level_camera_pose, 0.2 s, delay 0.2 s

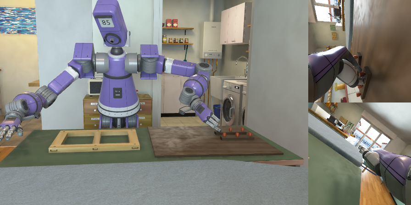R -515 354 1001, 10 88 -47, 19 -48 -86, 30, tips 55 104 74, 27 143 97, 4 153 102, -17 145 98. L 303 344 1308, 76 65 -1, 2 0 100, 8, tips 15 -30 124, 16 -63 126, 6 -43 74, -10 -40 66. Base. Camera 1243, 0 17 99, 100 -1 0
R371588500510588453519452414030t500500500i500500500m500500500r500500500 L576586577576565499502500600008t500500500i500500500m500500500r500500500 B500500500

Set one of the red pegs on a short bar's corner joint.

Rm500499501 L576586577576565499502500600000t500495500i501508500m500500499
